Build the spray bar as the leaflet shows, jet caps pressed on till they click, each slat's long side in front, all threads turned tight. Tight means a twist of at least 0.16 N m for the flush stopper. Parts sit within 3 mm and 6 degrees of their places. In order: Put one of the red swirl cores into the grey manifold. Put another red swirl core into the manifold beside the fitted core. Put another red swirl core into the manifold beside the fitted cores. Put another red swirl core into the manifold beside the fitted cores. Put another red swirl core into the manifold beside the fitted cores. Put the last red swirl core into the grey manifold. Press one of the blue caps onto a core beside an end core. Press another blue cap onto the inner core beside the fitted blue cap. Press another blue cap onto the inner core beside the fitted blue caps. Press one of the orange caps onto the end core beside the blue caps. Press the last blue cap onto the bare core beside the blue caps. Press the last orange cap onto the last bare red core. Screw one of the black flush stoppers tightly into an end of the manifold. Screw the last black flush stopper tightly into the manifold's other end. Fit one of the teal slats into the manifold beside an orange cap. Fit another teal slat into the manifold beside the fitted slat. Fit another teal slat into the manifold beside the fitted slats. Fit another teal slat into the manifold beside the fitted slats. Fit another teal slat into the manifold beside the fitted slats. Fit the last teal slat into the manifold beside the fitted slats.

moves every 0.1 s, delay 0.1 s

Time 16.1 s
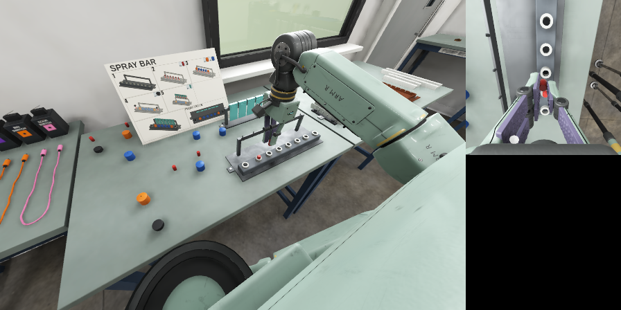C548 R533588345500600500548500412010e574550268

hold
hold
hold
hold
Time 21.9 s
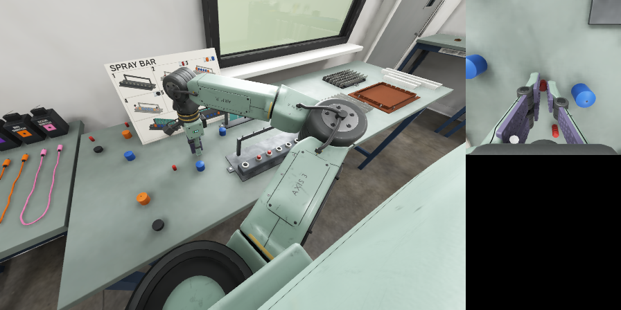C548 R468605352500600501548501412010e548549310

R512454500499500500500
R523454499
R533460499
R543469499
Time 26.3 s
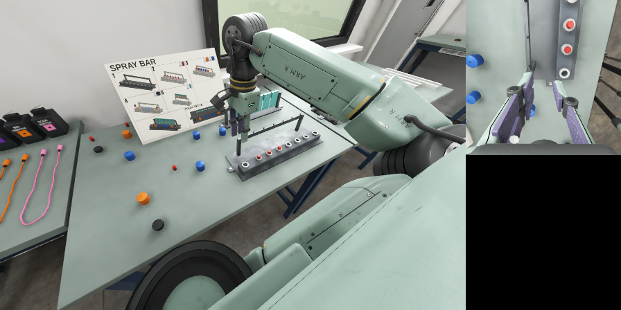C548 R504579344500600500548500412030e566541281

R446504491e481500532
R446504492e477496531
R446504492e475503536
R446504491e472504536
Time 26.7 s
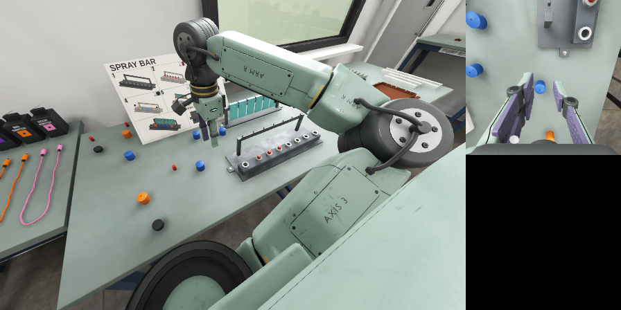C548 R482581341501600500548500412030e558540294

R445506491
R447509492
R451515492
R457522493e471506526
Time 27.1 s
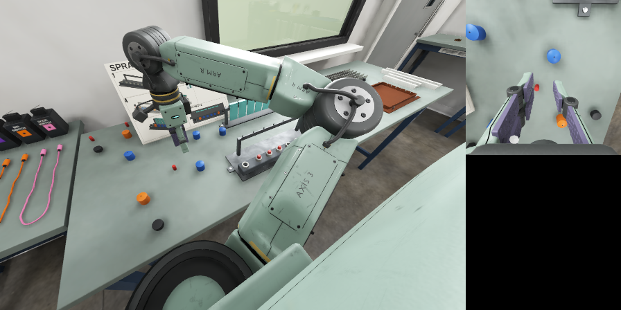C548 R459584337501600500548500412030e545539308

R470525495e480519524
R483524498e490521517
R494516500
R499506500
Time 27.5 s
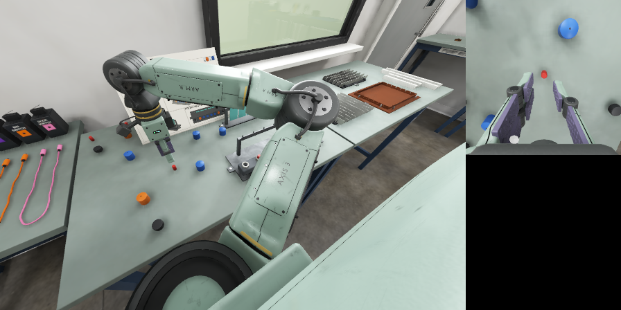C548 R448594336500600500548500412030e536545318

hold
hold
R501510499
R501520498
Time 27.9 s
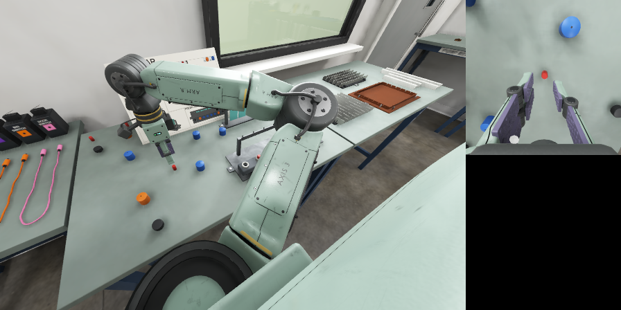C548 R448594335500600500548500412030e536545318

R501524499
R501520500
R501516500
R500512500
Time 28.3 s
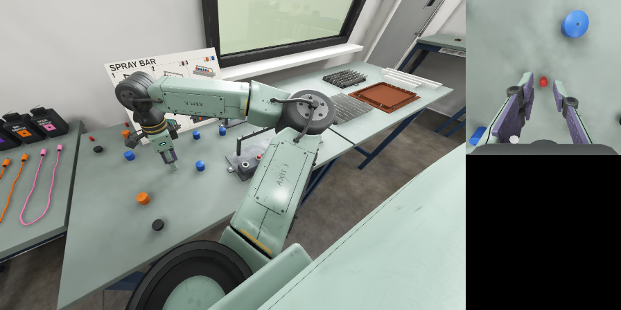C548 R448604335500600500548500413030e537549318

hold
R500502500
hold
R500500500500500500470
hold
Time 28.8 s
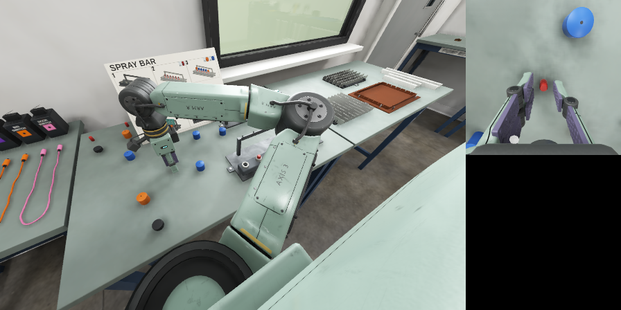C548 R448606335500600500548500412030e537550319

hold
hold
hold
hold
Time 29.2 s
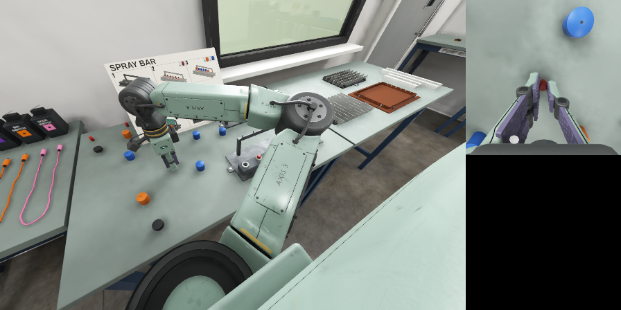C548 R448606335500600500548500412011e537550319

hold
hold
hold
hold
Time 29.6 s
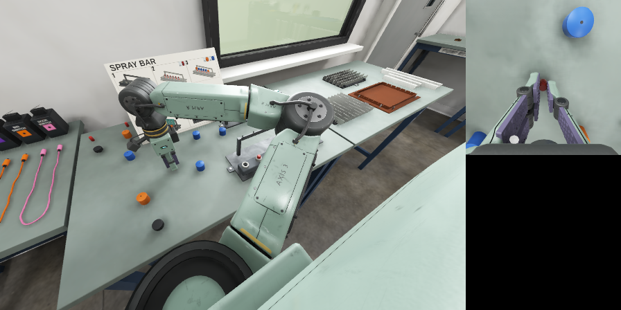C548 R448606335500600500548500412010e537550319

R501486500
R504472501
R515461503
R528459506
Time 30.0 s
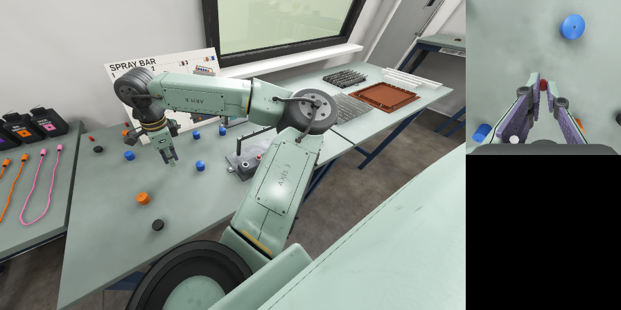C548 R450598335500600500548500413010e537548318

R540464508500500500500
R548472510
R553481511
R555486512
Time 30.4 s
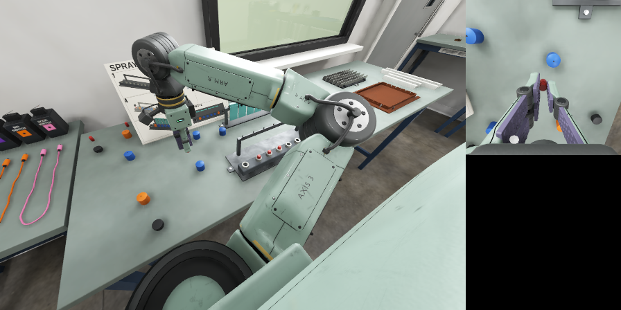C548 R466585338499600500548501412010e547545309

R556489512e530499467
R556491511e527492463
R555491511e523496467
R557492512e520497467
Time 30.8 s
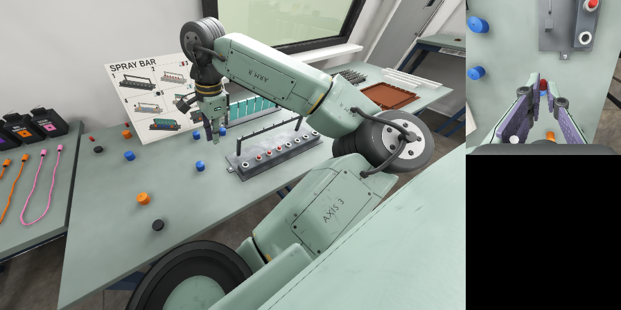C548 R489580343499600500548500412010e560546296

R557492512e516493467
R555491511e513495472
R556490512
R555491512e508497479
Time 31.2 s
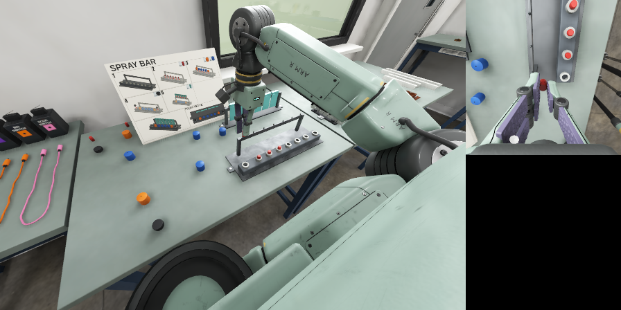C548 R515576348499600500548500412010e568545281

R555493512e505491478
R556495511e504494483
R555502512
R552512512
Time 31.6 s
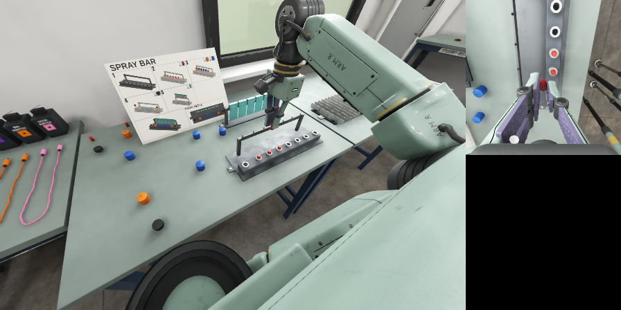C548 R536574352499600500548500412010e570543275

R545527510e508511490
R533538507e507507487
R519539504e506508490
R508532502
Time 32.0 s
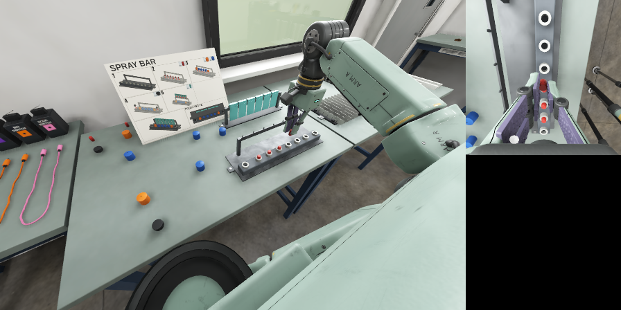C548 R553587356500600500548500412010e573548270

R501518501
hold
hold
hold
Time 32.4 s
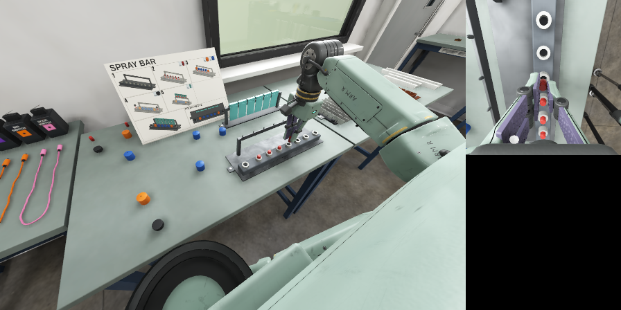C548 R554592356500600500548500412010e574550270

R500503500
R500507500
R500510499
R500510499
R500510500
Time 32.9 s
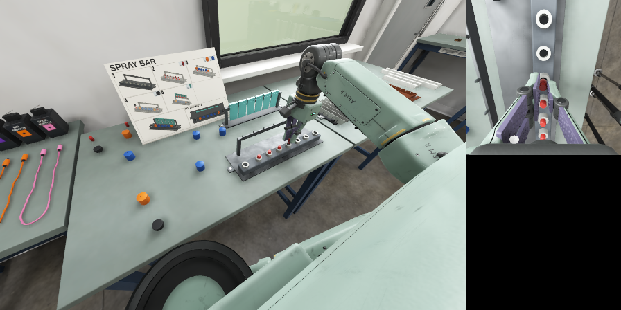C548 R553595356500600500548500412010e575552269

R500509501500500500512
R500506500
R500502500
hold
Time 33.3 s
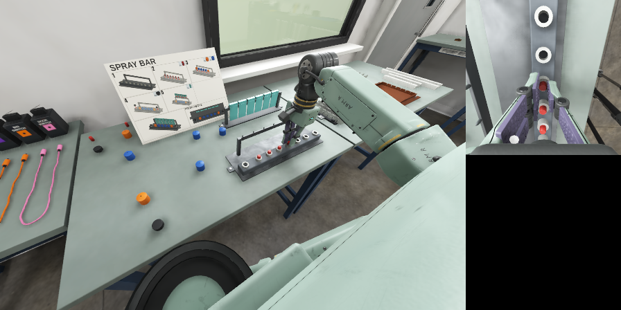C548 R554598356500600500548500412014e575553269

hold
hold
R499487500500500500508
R497472500500499499500
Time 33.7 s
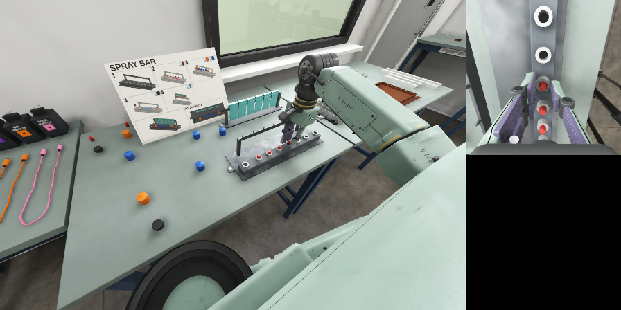C548 R554598356500600500548500412022e575553269

R489459501501496498500
R480456501501493498500
R466463501502492498500
R455475502502491498500e489487516
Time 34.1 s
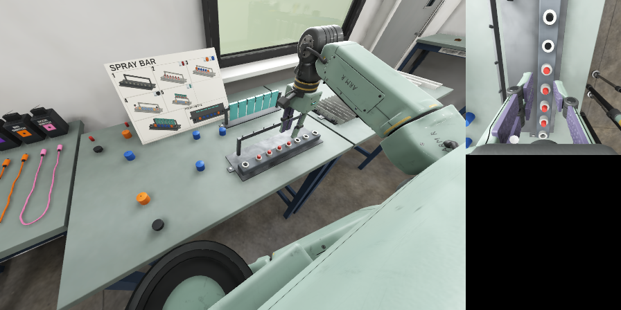C548 R549583356502600501553500415030e572546271

R448487502502491497500e490494520
R445496503501492497500e488494522
R444502503502492498500
R443505503502492498500e487500527
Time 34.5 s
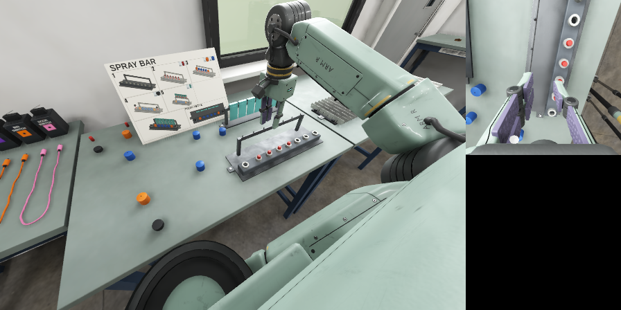C548 R529576357506600504563500422030e567542279

R443506502502492498500e485502530
R444506503502492499500e482499529
R445506503502491499500e480501531
R443506503502491499500e476501533
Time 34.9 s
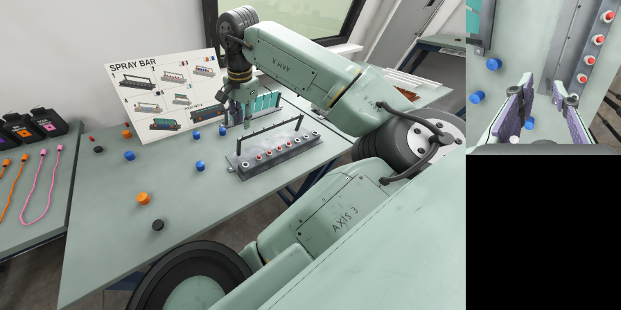C548 R506578358508599508571500430030e561541290

R443506503502492498500e473499532
R445506503503492498500e471501532
R444506502503491499500e469502532
R443507502503491499500e466500530
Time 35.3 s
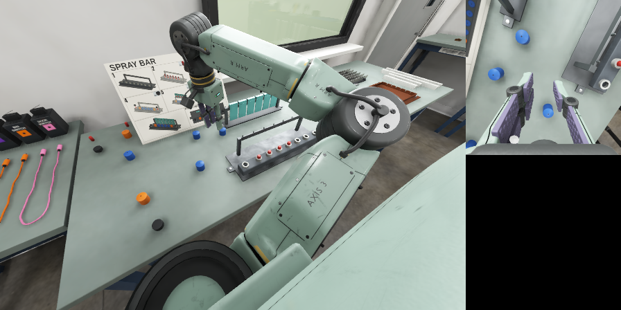C548 R479581360510599513580500440030e546541308

R444506503503492499500
R445505503503492499500
R445505503503492499500
R444506503503492499500
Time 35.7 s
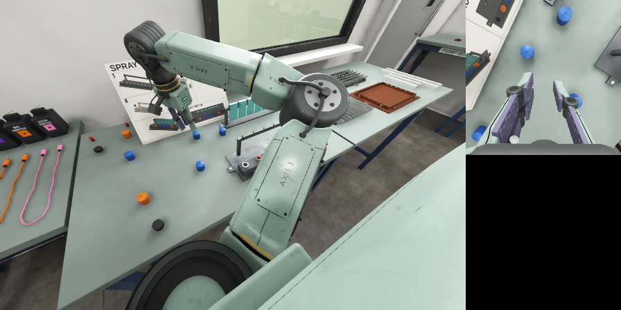C548 R456584361510598518587500450030e530540318

R443506503503491500500
R444506502503491500500
R444506502503491499500
R445506503503492499500
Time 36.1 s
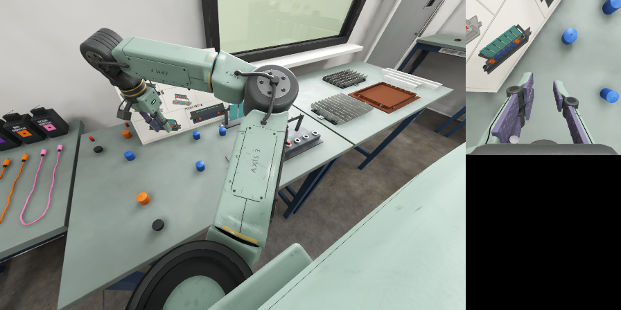C548 R433586362509597522592500461030e511540326

R443506503503492500500
R444506504503492500500
R443506505504491500500
R445506509504491500500
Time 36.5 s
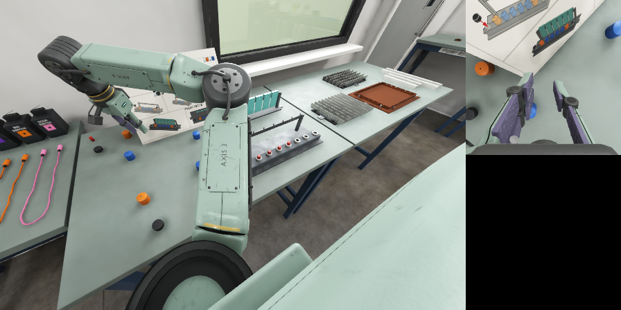C548 R409589364508596527596499472030e489541329

R447506516504491500500
R450507525503491500500
R457508535504492500500
R465508544504492500500
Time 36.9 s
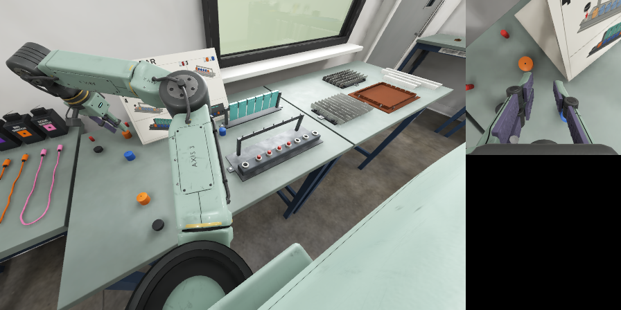C548 R388591371506595532599499484030e468546327

R477507550504492501500
R484506552504491501500
R492506546503493501500
R496504535502496501500
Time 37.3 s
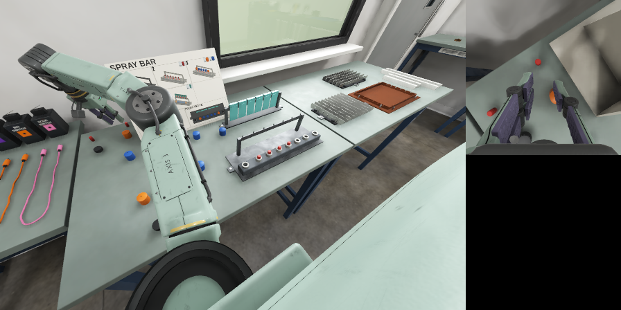C548 R378594391502593536600500496030e453552324

R500502521502498500500
hold
hold
hold
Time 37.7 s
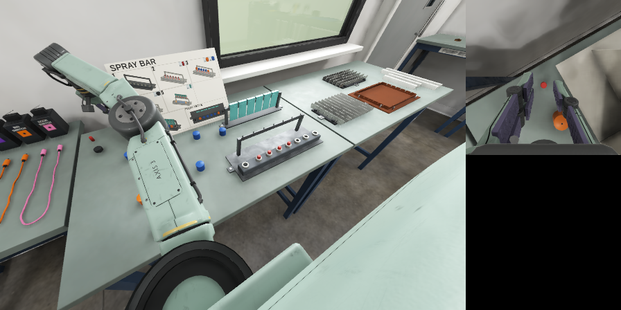C548 R378595398501593537600500498030e450554323

hold
hold
R500510499
R499520497
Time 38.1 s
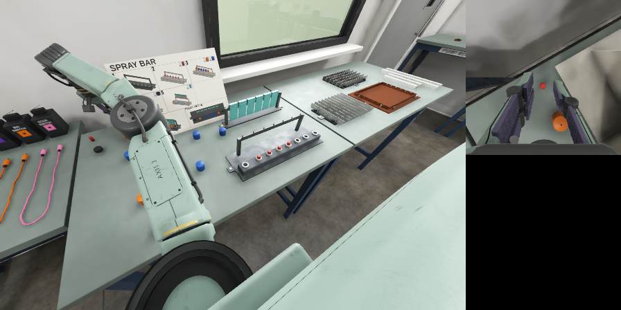C548 R378595398501593538600500498030e450554323

R500525498
R500521500
R500516500
R500512499
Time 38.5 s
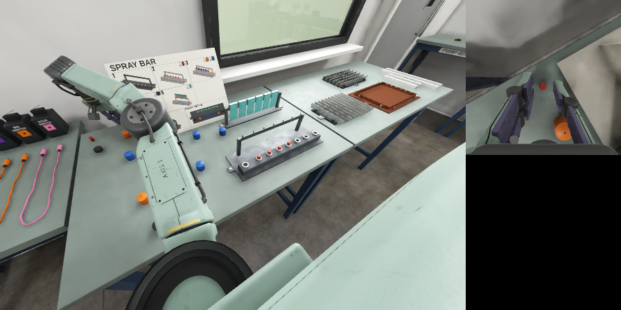C548 R378603397501593538600500498030e453557325

R500506500
hold
R500500500
R500500500500500500470
